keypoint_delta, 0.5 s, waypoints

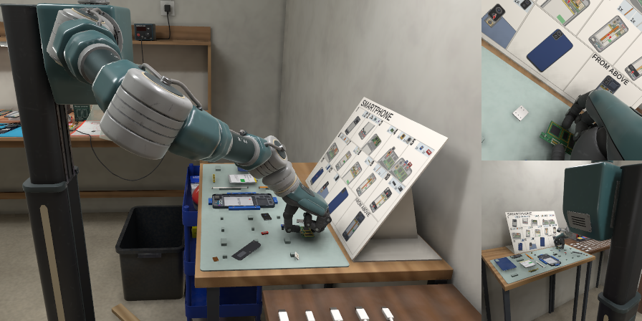R 158 449 775, 0 100 5, 100 -1 9, 12, tips 18 27 107, 17 66 108, 7 44 65, -10 41 58, -21 41 53. Base. Camera 1306, 1 33 94, 100 -2 0

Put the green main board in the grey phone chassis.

R445491601512499501488499498t500503498i500496499m500501499r500500500l500501499 B500500500
